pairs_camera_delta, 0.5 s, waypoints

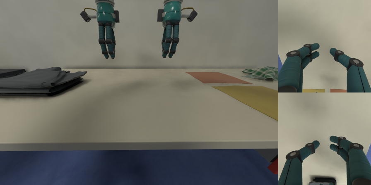R 107 -156 366, -1 90 44, 1 44 -90, 25, tips 0 -21 146, 12 20 146, -12 20 147. L -112 -155 369, -1 90 44, 0 -44 90, 25, tips 0 22 146, 12 -21 147, -12 -21 147. Base. Head 0 26. Camera 975, 0 -90 -44

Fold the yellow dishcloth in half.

R: position x=+0 y=+0 z=+0 grip=+1 thumb thumb_x=+0 thumb_y=+0 thumb_z=+0 index index_x=+0 index_y=+0 index_z=+0 middle middle_x=+0 middle_y=+0 middle_z=+0 | L: position x=+0 y=+0 z=+1 grip=+1 thumb thumb_x=+0 thumb_y=+0 thumb_z=+0 index index_x=+0 index_y=+1 index_z=-1 middle middle_x=+0 middle_y=+0 middle_z=-1 | base forward=-5 left=-90 turn_left=+0.1
